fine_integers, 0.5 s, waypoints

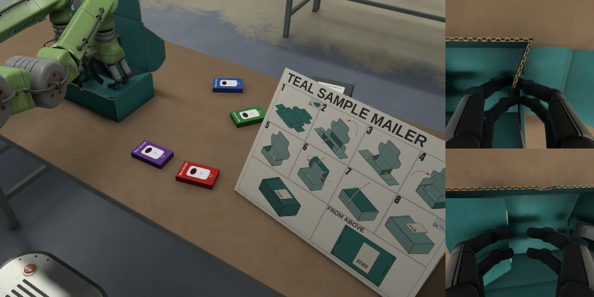R 527 -26 840, 0 10 -99, 2 99 10, 20, tips 18 -18 130, 18 18 131, -18 18 131, -18 -18 131. L 526 111 817, 0 -1 -100, 3 100 -1, 0, tips 18 -3 140, 18 -17 143, -18 -7 143, -18 7 142. Base. Camera -156 -833 1494, 63 39 -67, 53 -85 0
52708,-2593,83981,252,31346,1569,1971,1818,-1786,13042,1842,1785,13071,-1842,1814,13058,-1842,-1775,13061,52553,11087,81741,414,31395,-80,0,1831,-325,13979,1842,-1740,14308,-1842,-700,14293,-1842,702,14213,0,0,0

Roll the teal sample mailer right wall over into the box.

52714,-3253,85901,250,31350,2498,3384,1817,-2785,13041,1842,2585,13071,-1842,2614,13058,-1842,-2676,13062,52520,11072,81510,390,31442,-34,0,1855,-1606,13027,1842,-457,13853,-1842,489,13717,-1842,-438,13689,-5,-15,0
